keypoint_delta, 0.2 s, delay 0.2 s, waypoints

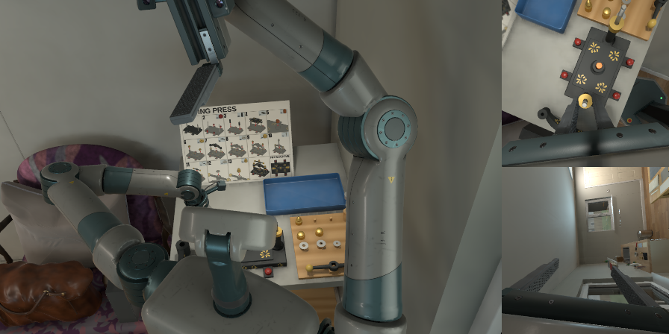R -107 216 422, -15 -8 -98, 22 97 -12, 128. L -201 1158 997, 16 98 11, 54 0 -84, 31. Base. Camera 2119, -5 66 75, 100 7 0

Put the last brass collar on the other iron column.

R498500500504500499504500501 L500500500514501476485501522 B500500500
